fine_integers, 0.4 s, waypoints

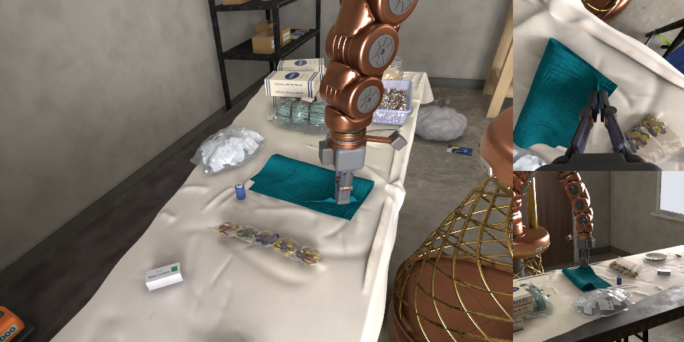R 431 249 40, 0 -1 -100, -50 87 -1, 3. Camera 327 738 457, 43 -70 -57, -88 -46 -10
43134,24853,3997,8080,-30356,109,317

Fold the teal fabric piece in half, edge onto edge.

42755,25326,3405,8565,-30183,15,495
